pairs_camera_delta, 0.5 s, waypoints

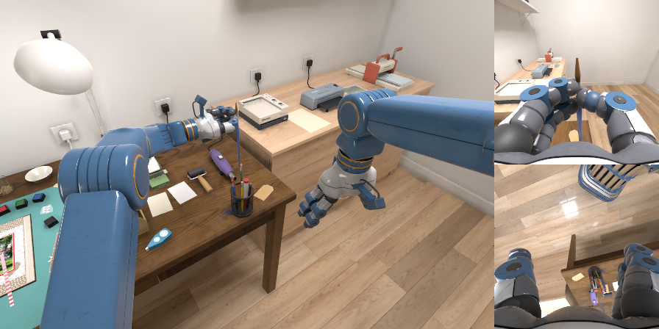R 191 90 563, 0 78 62, -97 15 -18, 115, tips 0 -72 116, 15 70 117, -15 70 117. L -42 -131 776, 85 -31 42, 52 49 -70, 0, tips 0 11 108, 15 -7 111, -15 -8 111. Camera 748, 0 -78 -62

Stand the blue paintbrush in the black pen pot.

R: position x=+0 y=+0 z=+0 | L: position x=-7 y=+87 z=+83 rotation rx=-1.3 ry=-0.6 rz=+0.8 thumb thumb_x=+0 thumb_y=-2 thumb_z=-1 index index_x=+0 index_y=+3 index_z=-2 middle middle_x=+0 middle_y=+2 middle_z=-1
